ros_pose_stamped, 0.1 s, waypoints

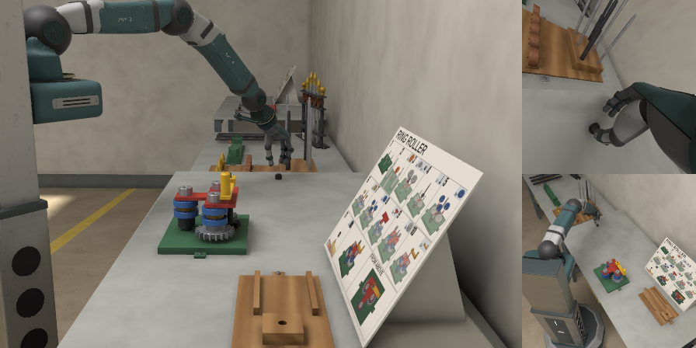R 777 -106 60, 0 0 -100, 99 -17 0, 36, tips 15 22 124, 24 72 125, 6 73 125. Base. Camera -636 -1165 437, 76 61 -23, 62 -78 1
pose: {position: {x: 0.7771, y: -0.1064, z: 0.0596}, orientation: {x: -0.765, y: -0.644, z: 0.000, w: 0.001}}
gripper: {position: 0.0358}
thumb: {thumb_x: 0.0151, thumb_y: 0.0217, thumb_z: 0.1243}
index: {index_x: 0.0236, index_y: 0.0723, index_z: 0.1252}
middle: {middle_x: 0.0060, middle_y: 0.0727, middle_z: 0.1249}
base: {forward: 0.0000, left: 0.0000, turn_left: 0.000}

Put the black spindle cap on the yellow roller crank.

pose: {position: {x: 0.7802, y: -0.1103, z: 0.0346}, orientation: {x: -0.765, y: -0.644, z: 0.001, w: 0.000}}
gripper: {position: 0.0356}
thumb: {thumb_x: 0.0153, thumb_y: 0.0216, thumb_z: 0.1242}
index: {index_x: 0.0236, index_y: 0.0717, index_z: 0.1252}
middle: {middle_x: 0.0058, middle_y: 0.0723, middle_z: 0.1250}
